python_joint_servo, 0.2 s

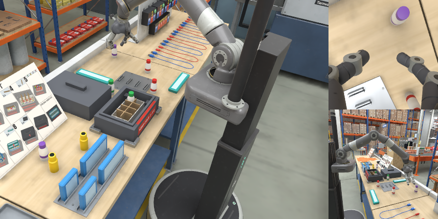R joints 10 54 1 73 -17 44 87, 797 -130 140, 26 -8 -96, -24 -97 2, 47, tips 0 -36 175, 30 124 157, 0 34 178, -30 125 157. Torso joints 905. Base. Camera -308 1117 965, 39 -69 -61, -81 -57 12
arm.servo_j([0.170, 0.935, 0.019, 1.273, -0.292, 0.772, 1.514])
arm.gripper.move(0.047)
arm.move_thumb(0.000, -0.036, 0.175)
arm.move_index(0.030, 0.124, 0.157)
arm.move_middle(0.000, 0.034, 0.178)
arm.move_ring(-0.030, 0.125, 0.157)
torso.move(0.905)
base.move(0.000, 0.000, 0.000)

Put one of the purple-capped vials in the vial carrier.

arm.servo_j([0.214, 1.045, 0.032, 1.076, -0.300, 0.808, 1.420])
arm.move_thumb(0.000, -0.037, 0.175)
